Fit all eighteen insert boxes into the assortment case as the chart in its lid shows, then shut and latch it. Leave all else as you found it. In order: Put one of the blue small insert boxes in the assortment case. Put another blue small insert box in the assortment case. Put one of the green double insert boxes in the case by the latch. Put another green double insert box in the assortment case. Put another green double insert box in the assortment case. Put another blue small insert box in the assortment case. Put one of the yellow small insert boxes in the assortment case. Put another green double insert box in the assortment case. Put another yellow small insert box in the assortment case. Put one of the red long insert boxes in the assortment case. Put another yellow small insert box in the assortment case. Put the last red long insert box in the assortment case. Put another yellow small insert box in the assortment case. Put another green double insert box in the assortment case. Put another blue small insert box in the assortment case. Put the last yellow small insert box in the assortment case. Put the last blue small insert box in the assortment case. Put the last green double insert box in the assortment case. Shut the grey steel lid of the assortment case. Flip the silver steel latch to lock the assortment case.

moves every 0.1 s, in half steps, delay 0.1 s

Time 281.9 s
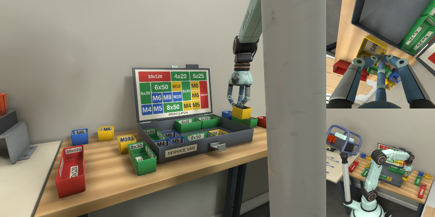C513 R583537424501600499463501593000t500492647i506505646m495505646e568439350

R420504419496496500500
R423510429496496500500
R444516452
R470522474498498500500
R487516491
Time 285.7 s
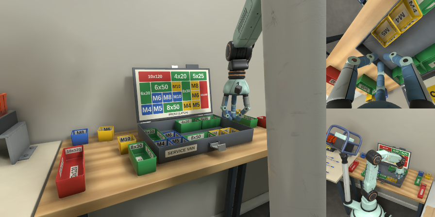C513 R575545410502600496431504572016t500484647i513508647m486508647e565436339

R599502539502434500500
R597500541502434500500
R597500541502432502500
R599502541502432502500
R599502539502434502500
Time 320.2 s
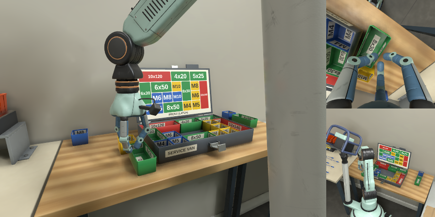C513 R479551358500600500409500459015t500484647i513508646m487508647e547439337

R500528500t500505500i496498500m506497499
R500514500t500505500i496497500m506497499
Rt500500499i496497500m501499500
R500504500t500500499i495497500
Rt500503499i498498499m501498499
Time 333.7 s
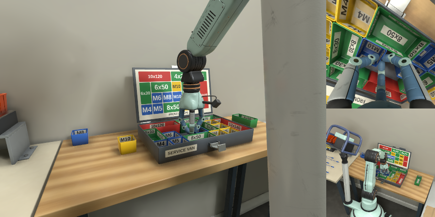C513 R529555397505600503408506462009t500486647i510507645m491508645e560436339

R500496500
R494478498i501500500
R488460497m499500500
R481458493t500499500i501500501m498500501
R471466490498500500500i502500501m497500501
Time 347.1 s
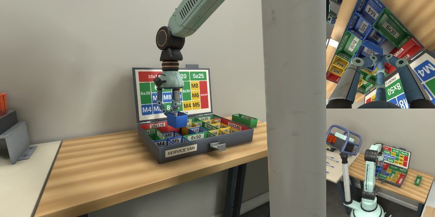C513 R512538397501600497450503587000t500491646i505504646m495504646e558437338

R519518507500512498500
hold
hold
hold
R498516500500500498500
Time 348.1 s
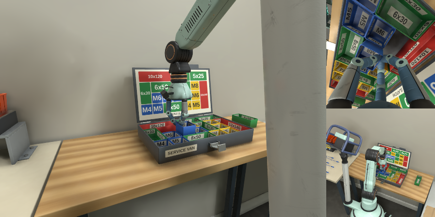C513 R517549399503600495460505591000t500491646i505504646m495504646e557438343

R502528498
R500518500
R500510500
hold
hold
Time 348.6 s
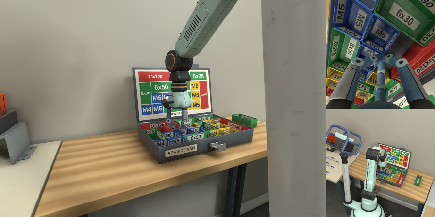C513 R517555398503600495460505591000t500491646i505504646m495504646e555439345

Rt500516491i482489486m519488486
Rt500505497i493496496m507496496
Rt500499500i501500500m499500500
Rt500497500i503501500m497501500
Rt500496500i504502500m496502500
R500500498t500495500i506503500m494502500
Ri506502500m494502500
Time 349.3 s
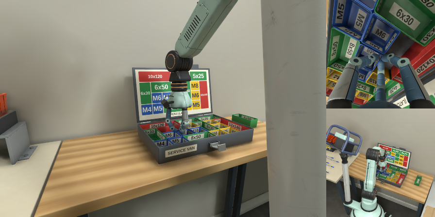C513 R518555398503600495460505591007t500487646i509506646m491506646e555439345

Rt500499500
R500496502m498501501
R498478506500496500500
R499460508500492500500
R507456510500488500500
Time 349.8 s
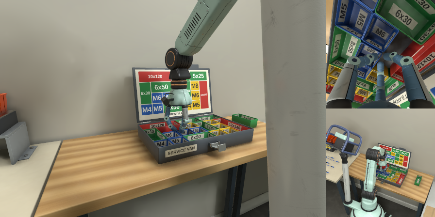C513 R517552399503600495458505591016t500484647i514508646m486508647e555439344

R521464517500480500500
R550478531500468500500
R577488545502456502500
R594494553502450502500
R602498559502446500500
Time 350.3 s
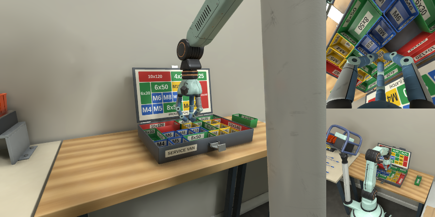C513 R530545407502600497433504574016t500484647i514508646m486508647e559437341

R607502563502442500500
R607502563502444502500
R607500563502444502500
R607502561502444500500
R607502561502442500500
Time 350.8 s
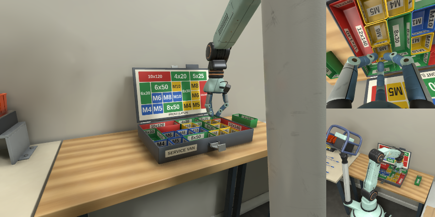C513 R560545424501600499405501530016t500484647i514508646m486508647e563439348

R607502561500442500500
R607502563500444500500
R605504563502444500500
R592510554502450500500
R577516545500458500500
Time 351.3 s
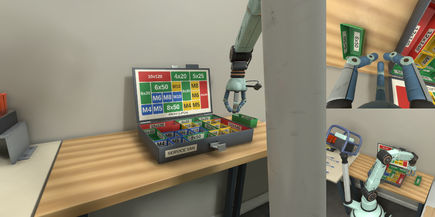C513 R588545441500600500403500477016t500484647i514508646m486508647e571446362

R550524529500468500500
R527528514502478500500
R510518505502488500500
R502506502
hold
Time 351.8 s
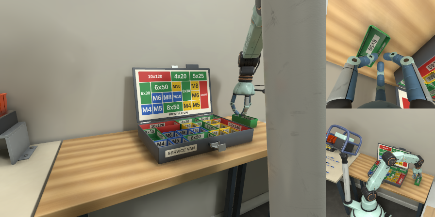C513 R598550446499600500410500456016t500484647i514508646m486508647e576451370

hold
R500510500
R498518502500502498500
R498526502
R500528500
R502518500
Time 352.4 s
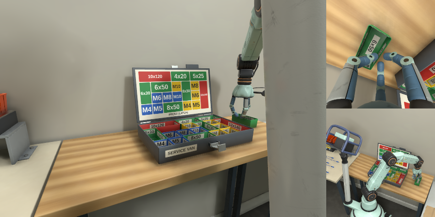C513 R598554446500600500410501457016t500484647i514508646m486508647e576453372

hold
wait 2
Rt500505500i497498501m505497500
hold
Rt500505500i496498500m505497499
Rt500505500i495497500m505497500
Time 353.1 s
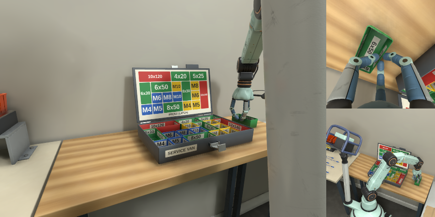C513 R598556446501600500410501457010t500488647i512507647m489506647e577453373

Rt500500499i495497500m501499500
Rt500499499i495497499
Rt500502499m502498499
Rt500511496i490494494m512492493
Rt500519491i482489487m521487486
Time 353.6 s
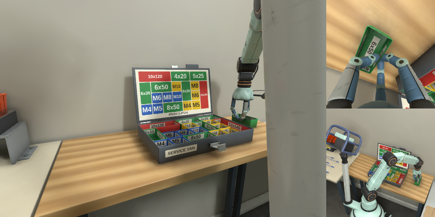C513 R598556446501600500410501457004t500488647i507505647m491505647e577453373

Rt500523486i476485480m526484479
R500486500
R500464500i477484481
R498442500500502500500m523484480
R498428498500506500500
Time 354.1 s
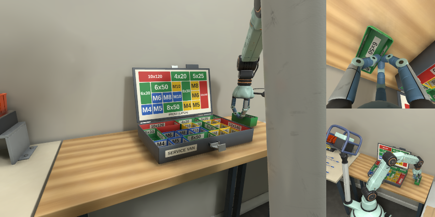C513 R598552446500600500410501457000t500491646i506504646m495505646e576452371

R488436495498514500500
R473454490498520500500
R448472480500528500500
R422486467500540498500i478484481m523483480
R401494459500548498500
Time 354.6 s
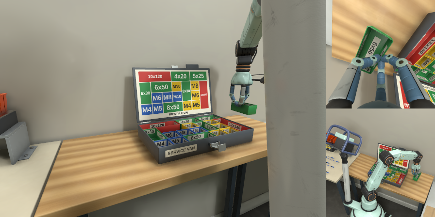C513 R592538444501600500404501471000t500491646i506504646m495504646e573447364

R393498457500552498500
R389500456500554500500
R391500456500554500500
R390498454498554500500m522482481
R388498454498554500500
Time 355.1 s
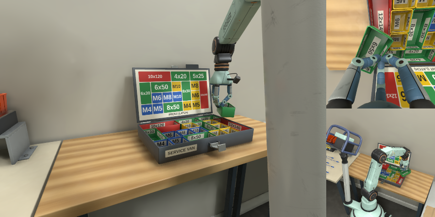C513 R563537432502600500402502520000t500491646i506504646m495504646e564441352

R391500456498554498500
R389500456498554498500
R389500456498554500500
R389500456498554500500
R395502457498552500500i479483482
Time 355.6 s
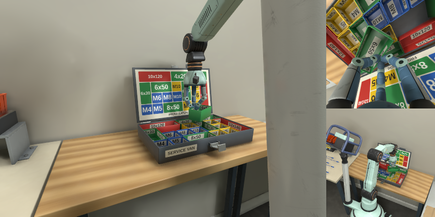C513 R532537419503600498425504566000t500491646i506504646m495504646e558439347

R399506461500550502500
R420514468500542502500m521481481
R450520479498528500500
R475518492498516502500
R492510499
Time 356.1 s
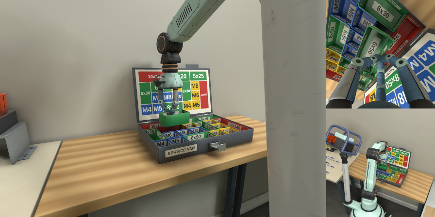C513 R509540409503600496457505590000t500491646i506504646m495504646e553441348

hold
hold
hold
R502506500500502500500
R502514500
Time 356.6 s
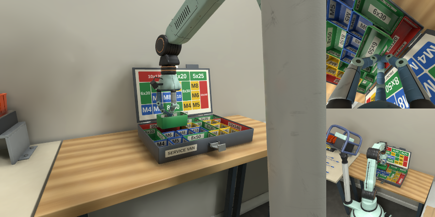C513 R508541409501600496459504591000t500491646i506504646m495504646e552441348

R502518502502502500500t500522486i480483483
R500520502
R500526500
R500528500
R500522500
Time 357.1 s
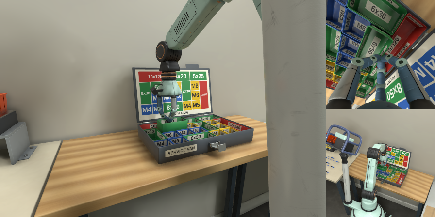C513 R508547409501600497460504592000t500491646i506504646m495504646e551442350

R500512500
R500512498
R500514500
R500510500
Ri481484484m520481481
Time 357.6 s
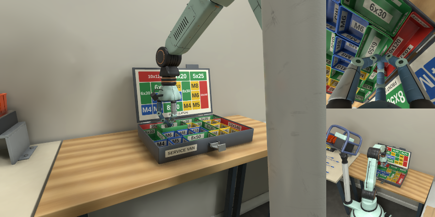C513 R508551409501600497460503592000t500491647i506503646m495503646e550443351

R500504500
hold
R500500500
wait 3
Rt500520488i484487487m518484484
R500502500t500509496i493494496m507492495
R500504500t500499500i501500500m499500500
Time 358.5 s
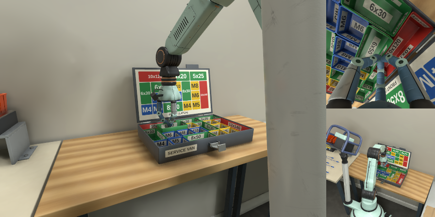C513 R508551409501600497460503592000t500490647i506503646m495503646e550443351

Rt500497500i503501500m497501500
Rt500496499i505502500m495502500
Rt500496499i507504500m492504500
Rt500496499i508505501m491505501
Rt500499500i508505502m492505502
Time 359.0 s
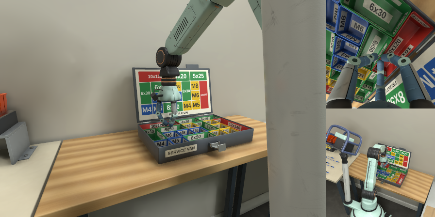C513 R508551409501600497460503592010t500484647i510505645m490505645e550443351

Ri506504502m494504502
R498486502
R498462504t500501500i504503502m496503502
R500430506i499500501m501500501
R506406504502498502500i497499500m503498500
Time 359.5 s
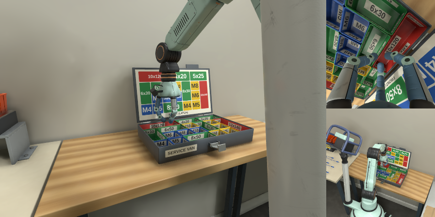C513 R508545410501600497460503592021t500484647i517510647m483510647e551442350

R516408503i497498499
R526426502502500500500
R536454505502500500500
R545476507
R551490506
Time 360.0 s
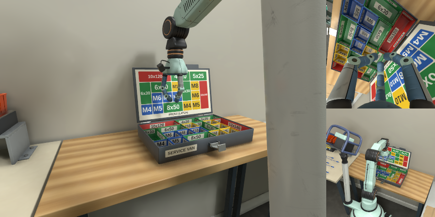C513 R515526411500600499460501591016t500484647i514508646m486508647e558438342

R550498504502500500500
R532500504
R512500501
hold
hold
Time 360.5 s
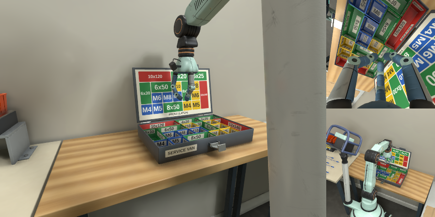C513 R523525412500600500460500591016t500484647i514508646m486508647e561436338

hold
B494500500
B481500500
B466500499
B454500499
B446500499
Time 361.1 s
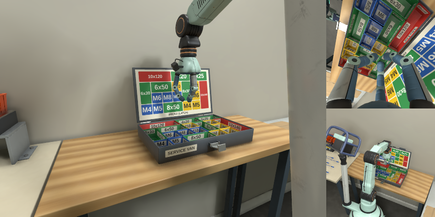C513 R526526406500600500460501592016t500484647i514508646m486508647e564436332

B443500499
B445500499
B452499499
B463499499
B477500499
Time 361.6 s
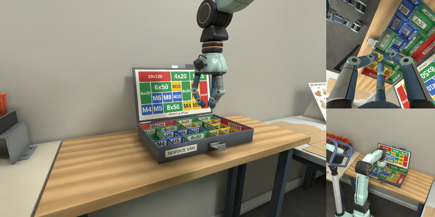C513 R539525378500600500460500592016t500484647i514508646m486508647e576436305

hold
hold
hold
hold
hold
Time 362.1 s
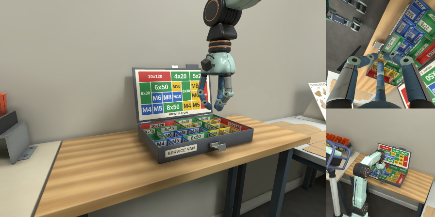C513 R541525374500600500460500592016t500484647i514508646m486508647e578436300

hold
hold
R509482515504500502500t500493500i506503500m494504500
R518462531508500503500t500482500i515509500m484509500
R528440550515500507500
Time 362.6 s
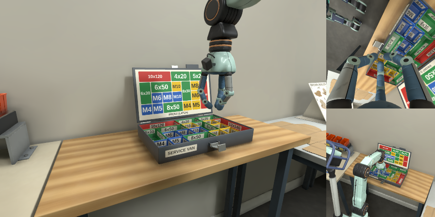C513 R542524375500600501460499592018t500483647i515508646m485508647e579436299

R535424566519500509500i510506500
R531422576521500509500
R524428585521500509500
R513438595521500509500
R501446604523500508500
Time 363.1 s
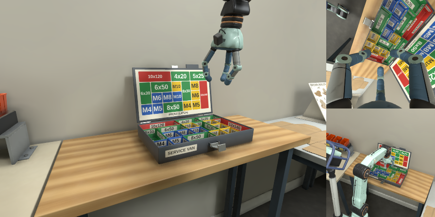C513 R550504393492598517461481590051t500466647i529517646m471517647e580436300

R488458609523500508500
R480468610523500508500
R472476610523500508500
R468480613523500510500
R466484615523498510500
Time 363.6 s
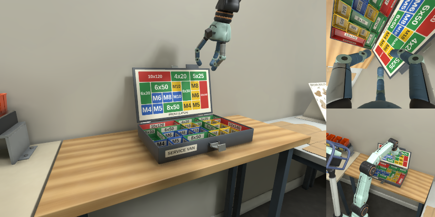C513 R546493423484592536463461584052t500466647i529517646m470517647e577443317

R466486609523500508500
R472488586519500507500
R478492560513500507500
R488496533508500505500
hold
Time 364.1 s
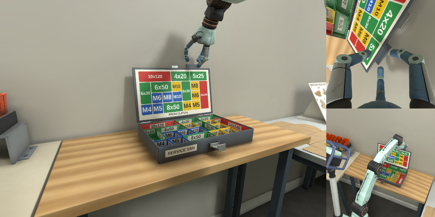C513 R539488449478584550466445576052t500466647i529517646m470517647e573457336

R500498500502500500500
hold
hold
R498502500
hold
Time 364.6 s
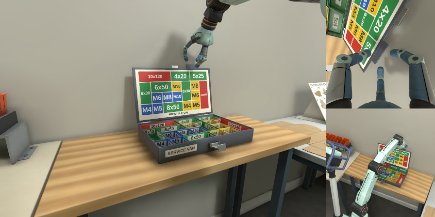C513 R538488450477582552466443575052t500466647i529517646m470517647e573458336

hold
R498500500
hold
hold
hold
R497514512
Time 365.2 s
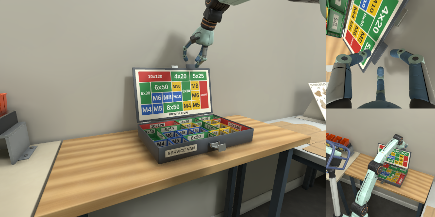C513 R538488450477582552466443575052t500466647i529517646m470517647e573458336

R493528521
R495540514
R500546500
R505540486502500502500
R508530477
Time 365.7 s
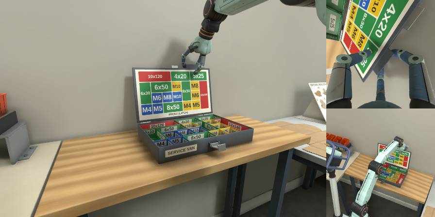C513 R537498453477582552467443575052t500466647i529517646m470517647e572459338

R516514465
R521500454
R524494446500502500500
R526494442500504500500
R530498438500506500500
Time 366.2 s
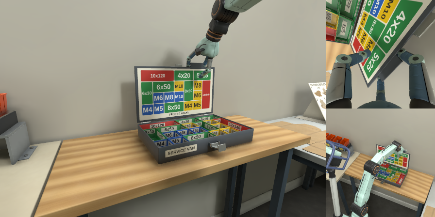C513 R542500441477582553468442575052t500466647i530517646m470517647e575448325

R533502431500510500500
R537510423500514500500
R540518415500516500500
R542528413500516500500
R540538415500518500500
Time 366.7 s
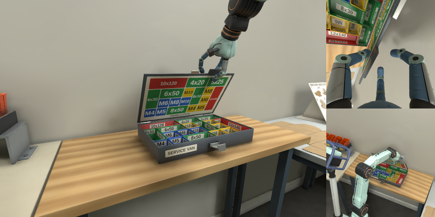C513 R552503420483581557477441577053t500464647i530517646m470517647e580437304

R538550419500518500500
R537558423500514498500
R533566429500510498500t500503499
R528574438500506500500
R523584452t500504499
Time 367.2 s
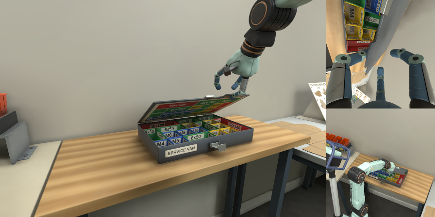C513 R563519399490580559487440579054t500464647i530517646m470517647e584433286

R516588465500502500500t500504499
R510584477
R507572485500500500500t500504499
R503554492
R502540496
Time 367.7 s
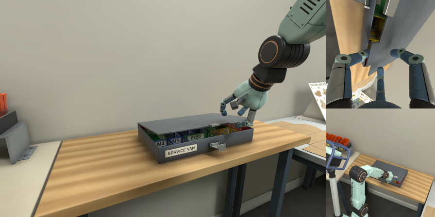C513 R566541392490579560488439578053t500465647i530517646m470517647e583434289

R500528498t500504499
R500518500
R500512500
R500508500502500500500
R500506500t500504499
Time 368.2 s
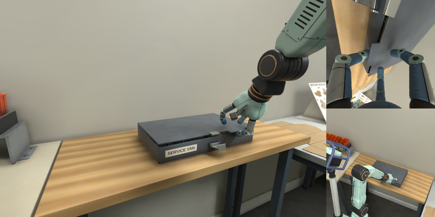C513 R566547391490579560488439578053t500466647i530517646m470517647e582435295

R500504500
R500504500
R500506500
R500506500t500504499
R500506500
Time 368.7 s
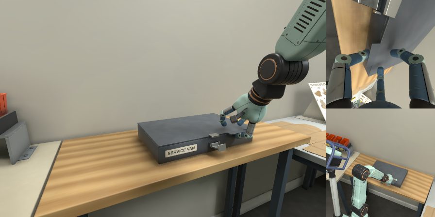C513 R566549391490579561488438578052t500466646i530517646m470517647e582435296

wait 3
Rt500501500
hold
R502498502t500500501
hold
hold
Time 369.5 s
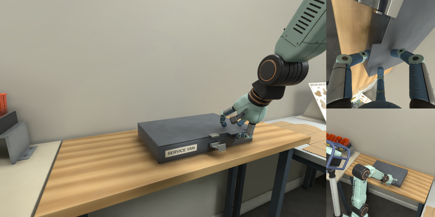C513 R566550391491579561488438578052t500467647i530517646m470517647e582435297

hold
R501500486498498500500t500495500i504502500m496502500
R498500470498496500500t500481499i514508500m486508500
R489502465500494500500t500473499i521512500m479512500
R478502467500490500500t500481500
R468504470500488500500t500491500
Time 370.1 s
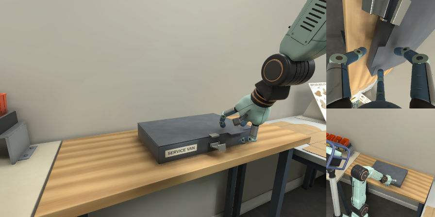C513 R565550386489579560486439578081t500450647i541524647m458524647e582434293

R462504473500486500500
R460504475498486500500
R458504477498486500500
R456506479500484500500
R457506481500484500500
